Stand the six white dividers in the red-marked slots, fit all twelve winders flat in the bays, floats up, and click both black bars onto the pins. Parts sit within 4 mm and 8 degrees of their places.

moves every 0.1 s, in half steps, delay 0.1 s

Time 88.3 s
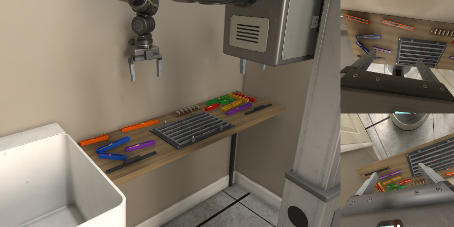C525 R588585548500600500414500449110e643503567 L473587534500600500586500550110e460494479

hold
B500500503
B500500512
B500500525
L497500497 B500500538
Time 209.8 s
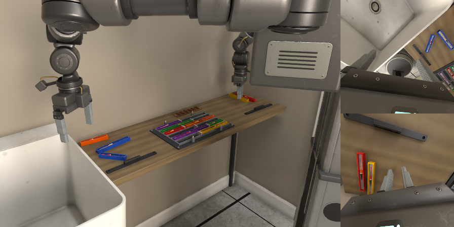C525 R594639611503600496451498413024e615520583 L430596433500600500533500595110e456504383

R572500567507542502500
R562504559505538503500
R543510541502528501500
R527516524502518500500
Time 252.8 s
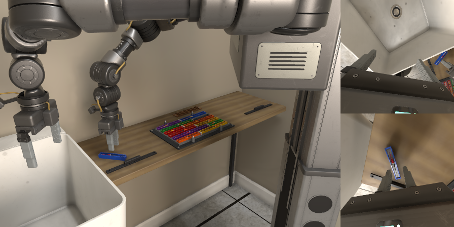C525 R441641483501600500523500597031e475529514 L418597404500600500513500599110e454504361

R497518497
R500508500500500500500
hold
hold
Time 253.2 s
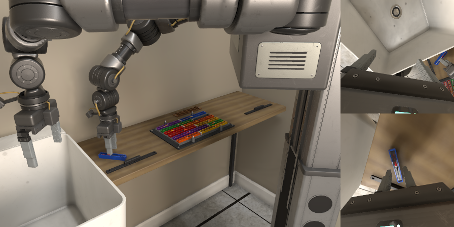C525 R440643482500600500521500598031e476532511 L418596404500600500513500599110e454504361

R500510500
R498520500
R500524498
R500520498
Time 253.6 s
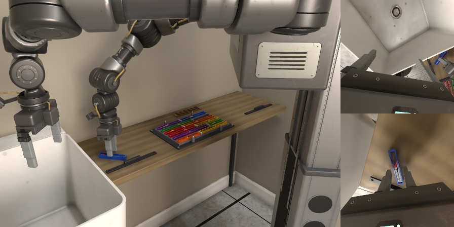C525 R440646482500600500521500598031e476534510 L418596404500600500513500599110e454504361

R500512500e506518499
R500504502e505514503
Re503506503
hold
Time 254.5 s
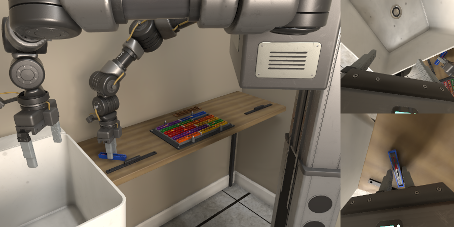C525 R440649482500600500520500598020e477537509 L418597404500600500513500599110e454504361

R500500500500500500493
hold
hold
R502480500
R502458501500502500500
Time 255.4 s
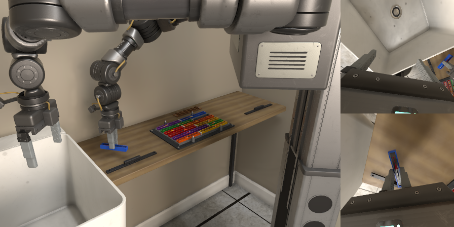C525 R443638484500600500527500596017e476530516 L418597404500600500513500599110e454504361

R576498566498552500500
R579500571498554499500
R581500569500554498500
R580500567500554500500e554502586
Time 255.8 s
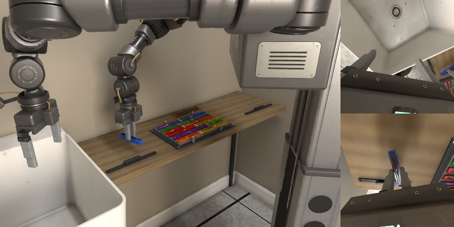C525 R459638499500600499561501579017e484530537 L418596404500600500513500599110e454504361

R578500567500554500500e557500581
R579500569500554498500e565502579
R579500569498554499500e570502575
R579500569498554500500
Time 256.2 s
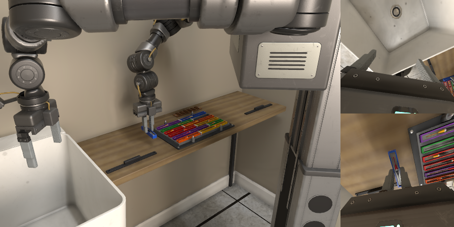C525 R476637514499600500587501548017e497531556 L418596404500600500513500599110e454504361

R581502569500552500500
R580500567500552500500
R580500567500554500500
R579500569498554500500
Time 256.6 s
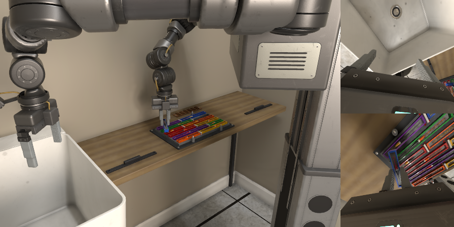C525 R495638530499600500600501505017e519530574 L418596404500600500513500599110e454504361

R579500569498554499500
R579500569498554499500
R578500567500552500500e592474537
R581500569500552500500e590468531
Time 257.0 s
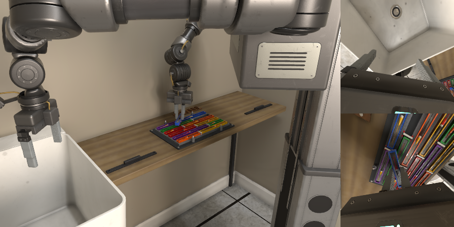C525 R510638543499600498595501470017e535527582 L418596404500600500513500599110e454504361

R579498569498554500500
R578500567498552500500
R573500564500550500500
R566500558500544500500
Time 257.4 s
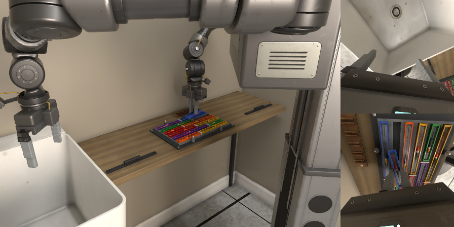C525 R527638558498600498577501436017e554521588 L418596404500600500513500599110e454504361

R547506540498532499500
R526514522500520498500
R511518510
R503518503500502500500
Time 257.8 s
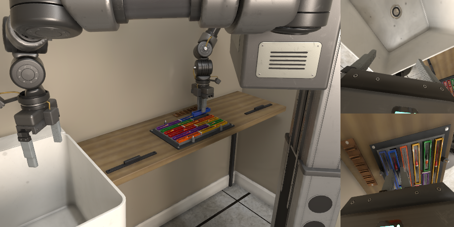C525 R536640566498600499561500421017e564517589 L418596404500600500513500599110e454504361

R500512500
R502506500
hold
hold
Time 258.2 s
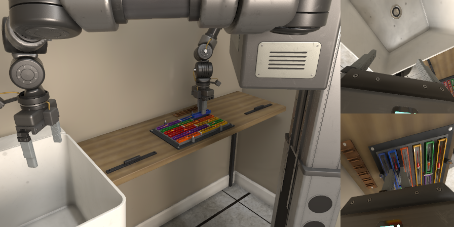C525 R536642566498600498561500421017e563519589 L418596404500600500513500599110e454504361

R500500500
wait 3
R500502498
R497504497
R495506497
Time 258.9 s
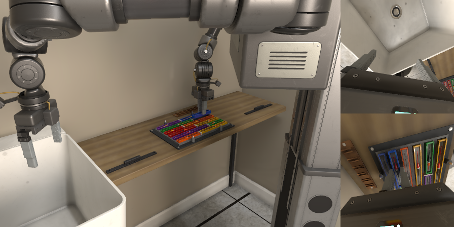C525 R536642566498600498561500421017e562519589 L418596404500600500513500599110e454504361

R495508497
R498510499
R500510500
R500508500
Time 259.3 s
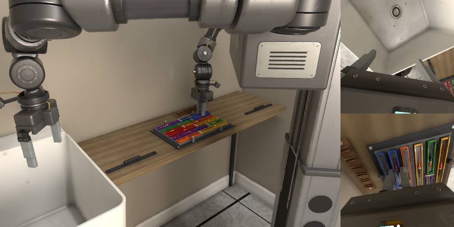C525 R535645566498600498561500421017e560521588 L418596404500600500513500599110e454504361

R500508500
R500508500502500500500
R500510498503500497500
hold
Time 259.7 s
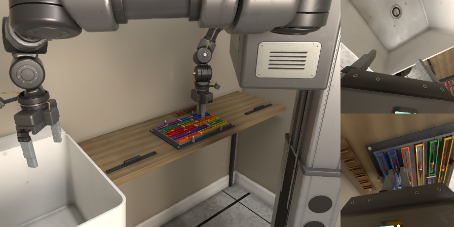C525 R535646566499600499561500421017e560522588 L418596404500600500513500599110e454504361

R500502500
hold
hold
R500500500500500500510
R500500500500500500504
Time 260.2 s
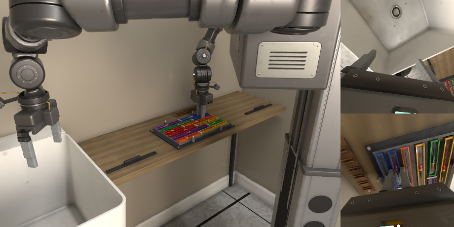C525 R535647566500600500561500421017e558523588 L418596404500600500513500599110e454504361

hold
hold
R500496500
R500480498
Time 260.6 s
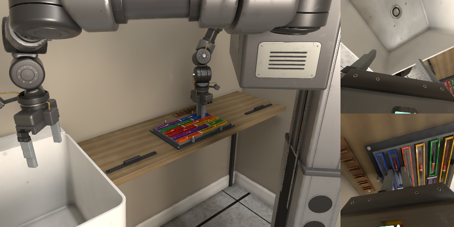C525 R535647566500600500561500421021e558523588 L418596404500600500513500599110e454504361

R494462493
R478464470
R460476446500500500503
R445490429e438522491
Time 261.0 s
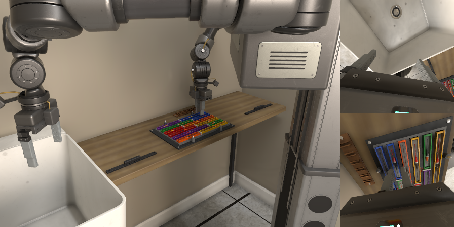C525 R532640561499600500561500421021e560520589 L418596404500600500513500599110e454504361

R435496419
R432500416
R433500411
R435500413
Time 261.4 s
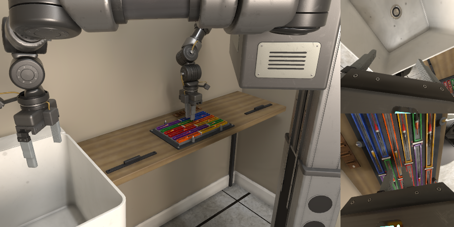C525 R518640544500600500561500421024e545526585 L418597404500600500513500599110e454504361

R434498415e400530454
R433498413500500500503
R434500415
R436500415
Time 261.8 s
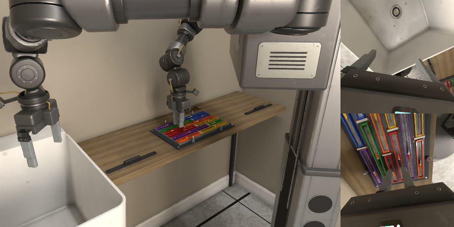C525 R504639526499600500561500421027e524533576 L418596404500600500513500599110e454504361

R433500413
R436500415e413514424
R433498413
R434498415
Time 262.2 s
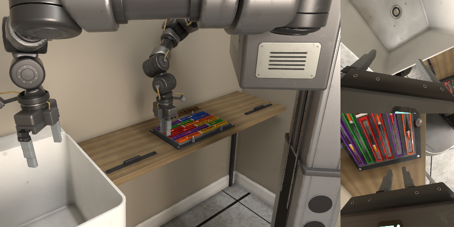C525 R488640505500600500561500421027e501538556 L418596404500600500513500599110e454504361

R434500415500500500503
R437500419
R440500422
R454504439
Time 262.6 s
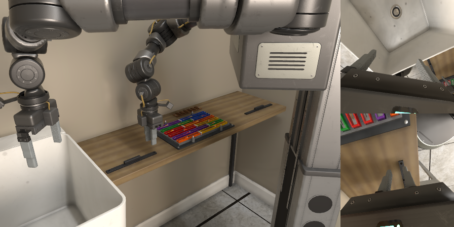C525 R476639489500600500561500421030e492540543 L418596404500600500513500599110e454504361

R469512456
R484518477e488506468
R494520491
R498512499
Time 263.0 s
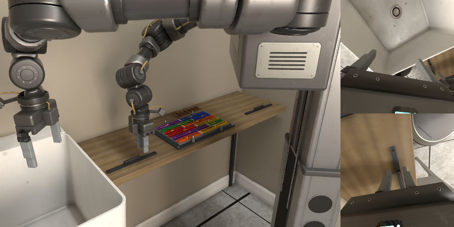C525 R470642481500600500561500421030e486542532 L418596404500600500513500599110e454504361

hold
R500498500500500500500
hold
R498500499
R485502489
R472504480
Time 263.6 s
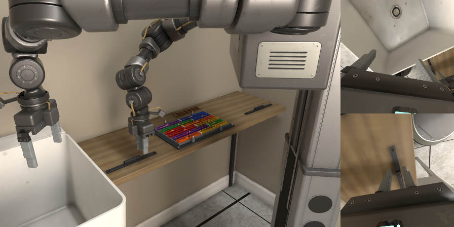C525 R470644481500600500561500421030e486543530 L418596404500600500513500599110e454504361

R464506472
R462506470
R471510476
R480516486
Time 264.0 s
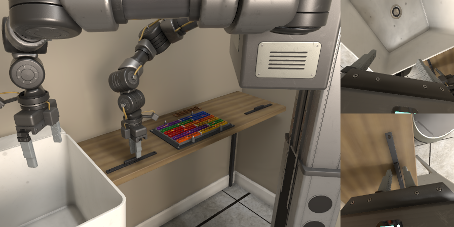C525 R463645476500600500561500421030e484544524 L418597404500600500513500599110e454504361

R493522496
R498520500
R500514500
hold
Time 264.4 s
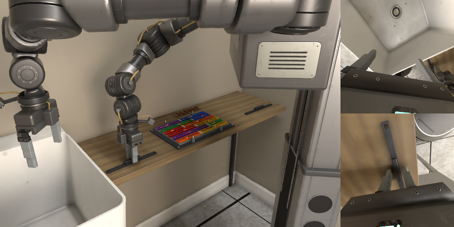C525 R461649474500600500561500421030e484546520 L418596404500600500513500599110e454504361

hold
R502500500500500500470
hold
hold
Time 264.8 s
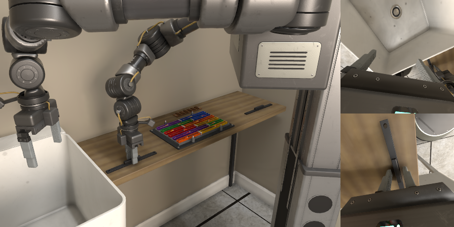C525 R461649474500600500561500421020e484546519 L418596404500600500513500599110e454504361

hold
hold
hold
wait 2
R500478500
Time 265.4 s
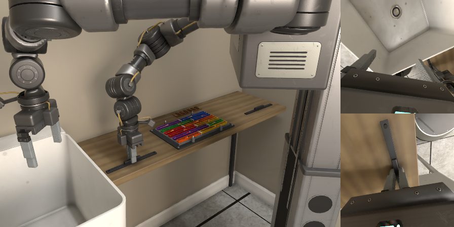C525 R461649474500600500561500421011e484546519 L418596404500600500513500599110e454504361

R500458502
R506450509500494500500
R515454519500486500500
R532470539500468500500e504468550
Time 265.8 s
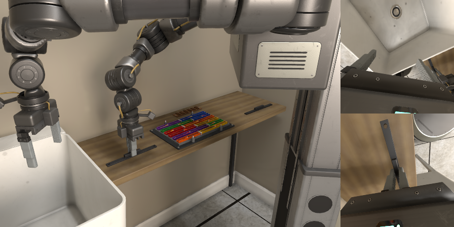C525 R462640475500600500565500424011e483541525 L418597404500600500513500599110e454504361

R550486562500450498500
R561494573500440498500
R564496577500438500500
R564498577500438500500
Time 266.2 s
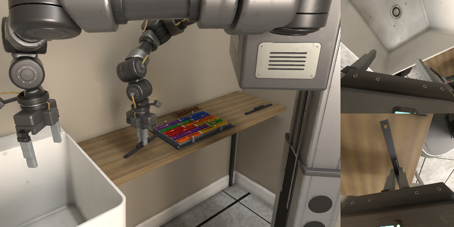C525 R474638490500600500590500456011e488536540 L418596404500600500513500599110e454504361

R564498577500438500500
R564496577500438500500e544476570
R564496575500438500500
R564496577502438500500
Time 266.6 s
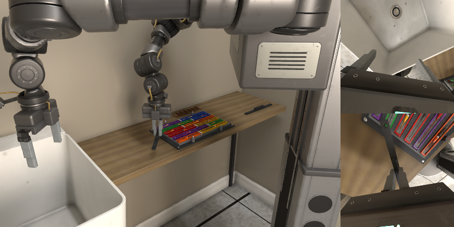C525 R486637505499600500600501495011e495533552 L418596404500600500513500599110e454504361

R564498577501438498500
R562496575500438498500
R559496572500440500500e582490566
R550500560500448500500
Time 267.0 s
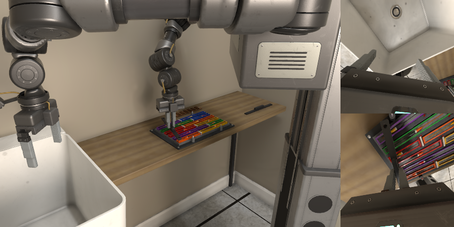C525 R499637521501600500592500540011e508528567 L418597404500600500513500599110e454504361

R538506544500462500500
R521512526500478500500
R509514510
R502510501
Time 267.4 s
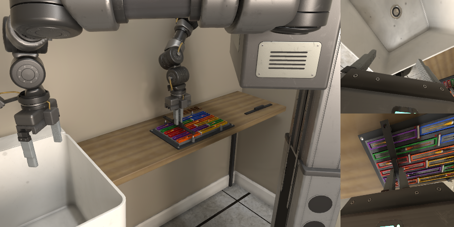C525 R506638529500600500580500561011e520528575 L418596404500600500513500599110e454504361

R500506500
hold
hold
hold
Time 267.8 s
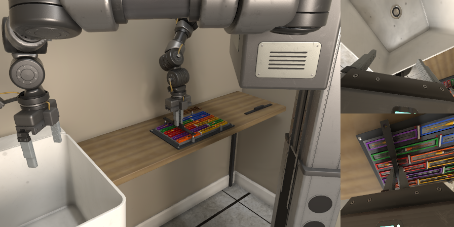C525 R506640529500600500580500561011e520529575 L418596404500600500513500599110e454504361

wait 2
R500502500
R502504500
R501506498
R501508498
R501508498
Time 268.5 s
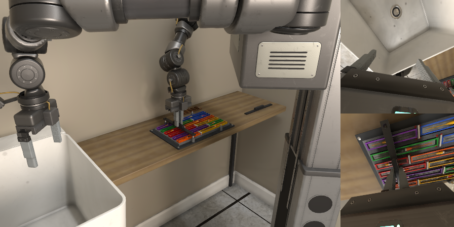C525 R506640529500600500580500560011e520529575 L418596404500600500513500599110e454504361

R502508500
R500508500
R500510500
R500510500
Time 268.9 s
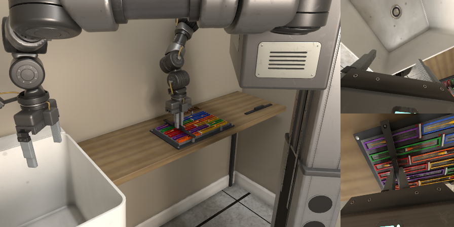C525 R506642529500600500580500561011e520531574 L418596404500600500513500599110e454504361

R502508500
R500500500
hold
hold
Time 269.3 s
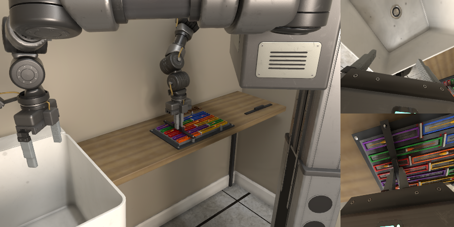C525 R506643529500600500580500560011e520531574 L418596404500600500513500599110e454504361

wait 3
R502502500
R502504500
R502506500
R500508500
R500510500
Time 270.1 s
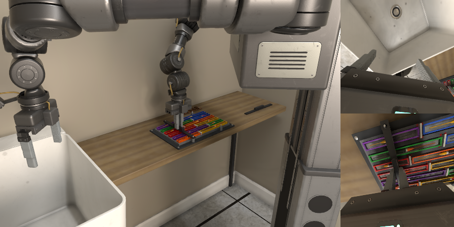C525 R506643529500600500580500560011e520531574 L418596404500600500513500599110e454504361

R500514500
R502516500
R502518500
hold
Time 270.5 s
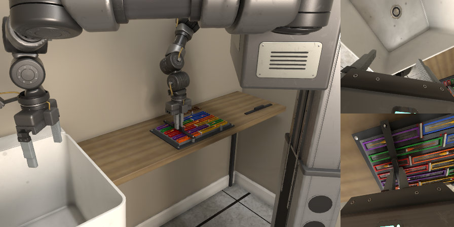C525 R506643529500600500580500561011e520531574 L418596404500600500513500599110e454504361

hold
hold
R502512500
R502508500
R501504498
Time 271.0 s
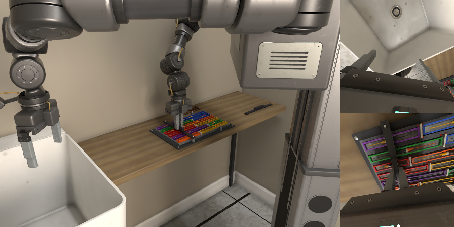C525 R506644529500600500580500561011e520532574 L418596404500600500513500599110e454504361

R501500498
R501498498
R501496498
hold
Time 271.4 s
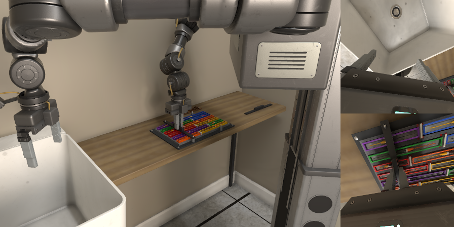C525 R506644529500600500580500561011e520532574 L418596404500600500513500599110e454504361

hold
hold
R502498500500500500500
hold
hold
hold
R500498500500500500513
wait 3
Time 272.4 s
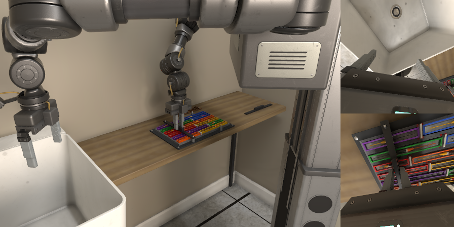C525 R506643529500600500580500561023e520532574 L418596404500600500513500599110e454504361

R500494500
R502474500
R502456500
R500456498
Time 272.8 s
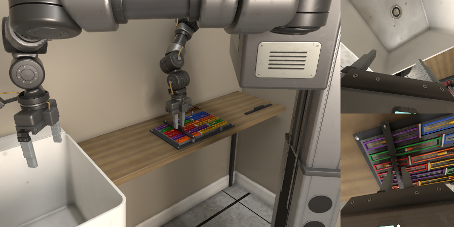C525 R507641529500600500580500561024e520530575 L418597404500600500513500599110e454504361

R500468498
R500484500
hold
hold
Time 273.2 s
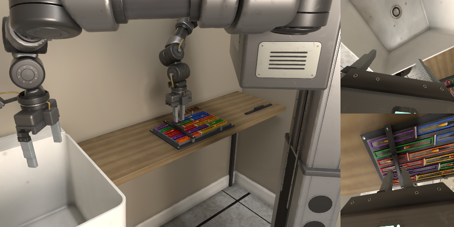C525 R507634529500600500580500561024e521526576 L418596404500600500513500599110e454504361

hold
B500500497
R500500498 B500500485
B500500467
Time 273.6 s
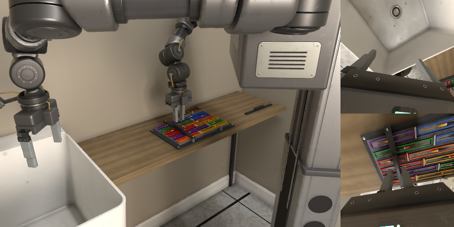C525 R507634529500600500580500560024e521526576 L418596404500600500513500599110e454504361

R503500503 L501500506 B500500451
L502498508 B500500442
L501498506 B500500439
B500500444
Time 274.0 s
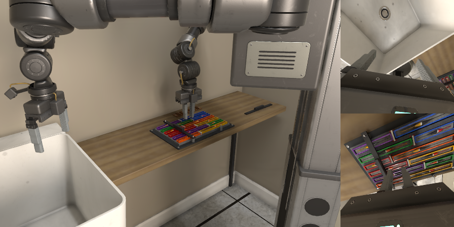C525 R520634537500600500587500550024e541526582 L416597425500600500526500597110e446504377

B499500457
B499500476
R497498497 L499500494
L499500494
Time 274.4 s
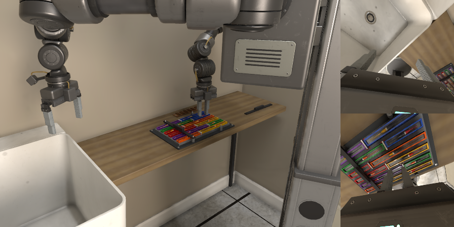C525 R536634544500600500593500538024e562526585 L417596446500600500538500592110e440504395

hold
hold
R500502500
hold
